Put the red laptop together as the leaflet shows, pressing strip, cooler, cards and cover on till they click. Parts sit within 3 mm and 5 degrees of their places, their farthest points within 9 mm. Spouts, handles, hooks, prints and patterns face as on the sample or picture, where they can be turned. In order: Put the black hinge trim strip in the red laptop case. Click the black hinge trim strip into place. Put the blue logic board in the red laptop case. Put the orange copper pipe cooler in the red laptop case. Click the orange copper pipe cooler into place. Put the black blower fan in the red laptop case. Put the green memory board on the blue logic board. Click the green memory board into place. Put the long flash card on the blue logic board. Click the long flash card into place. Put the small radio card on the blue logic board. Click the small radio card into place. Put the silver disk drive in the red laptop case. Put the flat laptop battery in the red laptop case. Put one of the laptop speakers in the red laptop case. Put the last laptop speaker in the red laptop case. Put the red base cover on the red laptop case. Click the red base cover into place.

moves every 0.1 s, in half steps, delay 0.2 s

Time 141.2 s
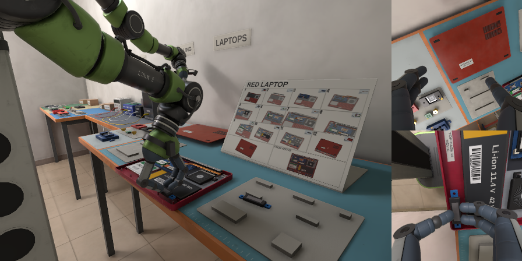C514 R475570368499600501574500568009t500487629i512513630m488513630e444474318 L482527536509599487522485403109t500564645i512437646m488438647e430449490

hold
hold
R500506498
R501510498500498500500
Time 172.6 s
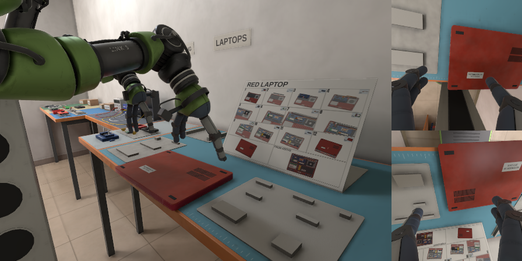C514 R498543377509595529430485570126t500426645i512573646m488573646e437494299 L448544432510599490568486428110t500565646i512438647m488438647e355502410

hold
hold
hold
hold
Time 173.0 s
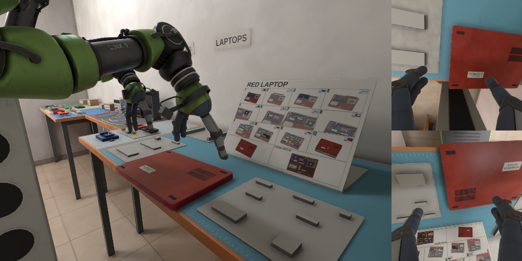C514 R498543377509595529430486570126t500426645i512573646m488573646e437494299 L448543432510599491568487428110t500565646i512438647m488438647e355502410

hold
hold
hold
hold
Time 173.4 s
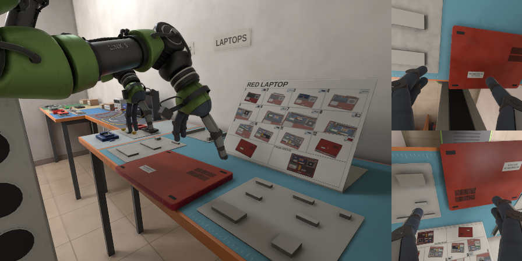C514 R498543377509595529430486570126t500426645i512573646m488573646e437494299 L448543432509599491568487428110t500565646i512438647m488438647e355502410

hold
hold
hold
hold
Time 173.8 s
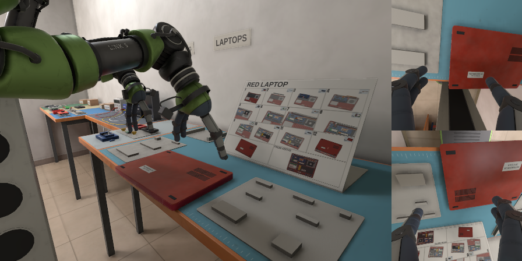C514 R498543377509595529430486570126t500426645i512573646m488573646e437494299 L448543432509599491568487428110t500565646i512438647m488438647e355502410

done
